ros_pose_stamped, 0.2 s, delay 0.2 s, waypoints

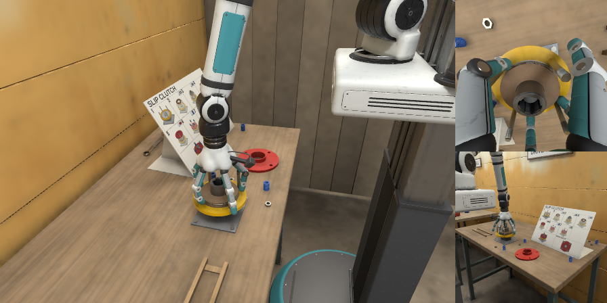R 433 231 81, 0 0 -100, 91 42 0, 108, tips 0 -64 147, 92 -30 143, 35 49 147, -37 49 146, -92 -30 143. Base. Camera 191 834 591, 28 -81 -51, -95 -30 -4
pose: {position: {x: 0.4329, y: 0.2310, z: 0.0813}, orientation: {x: 0.541, y: 0.841, z: -0.001, w: 0.001}}
gripper: {position: 0.1078}
thumb: {thumb_x: 0.0000, thumb_y: -0.0641, thumb_z: 0.1465}
index: {index_x: 0.0921, index_y: -0.0299, index_z: 0.1433}
middle: {middle_x: 0.0353, middle_y: 0.0489, middle_z: 0.1468}
ring: {ring_x: -0.0369, ring_y: 0.0491, ring_z: 0.1460}
little: {little_x: -0.0922, little_y: -0.0302, little_z: 0.1432}
base: {forward: 0.0000, left: 0.0000, turn_left: 0.000}

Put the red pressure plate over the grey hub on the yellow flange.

pose: {position: {x: 0.4329, y: 0.2310, z: 0.0963}, orientation: {x: 0.543, y: 0.840, z: -0.001, w: -0.001}}
gripper: {position: 0.1251}
thumb: {thumb_x: 0.0000, thumb_y: -0.0712, thumb_z: 0.1466}
index: {index_x: 0.1115, index_y: -0.0363, index_z: 0.1303}
middle: {middle_x: 0.0416, middle_y: 0.0568, middle_z: 0.1469}
ring: {ring_x: -0.0419, ring_y: 0.0568, ring_z: 0.1471}
little: {little_x: -0.1123, little_y: -0.0363, little_z: 0.1302}
